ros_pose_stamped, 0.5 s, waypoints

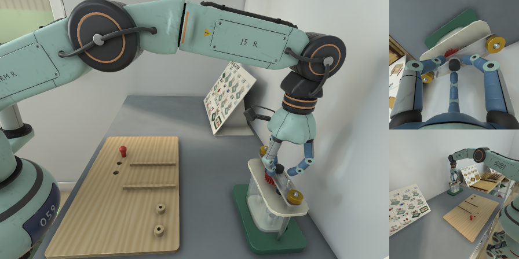R 683 -44 182, 1 0 -100, 87 50 1, 38, tips 0 -27 147, 23 13 147, -23 13 147. Base. Camera 438 -409 492, 9 86 -49, 100 -8 4
pose: {position: {x: 0.6827, y: -0.0444, z: 0.1816}, orientation: {x: 0.502, y: 0.865, z: 0.003, w: 0.003}}
gripper: {position: 0.0378}
thumb: {thumb_x: 0.0000, thumb_y: -0.0271, thumb_z: 0.1466}
index: {index_x: 0.0234, index_y: 0.0132, index_z: 0.1469}
middle: {middle_x: -0.0233, middle_y: 0.0132, middle_z: 0.1470}
base: {forward: 0.0000, left: 0.0000, turn_left: 0.000}

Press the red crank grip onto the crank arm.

pose: {position: {x: 0.6466, y: -0.0219, z: 0.2177}, orientation: {x: 0.502, y: 0.865, z: 0.003, w: 0.003}}
gripper: {position: 0.0401}
thumb: {thumb_x: 0.0000, thumb_y: -0.0281, thumb_z: 0.1466}
index: {index_x: 0.0244, index_y: 0.0142, index_z: 0.1469}
middle: {middle_x: -0.0240, middle_y: 0.0137, middle_z: 0.1470}
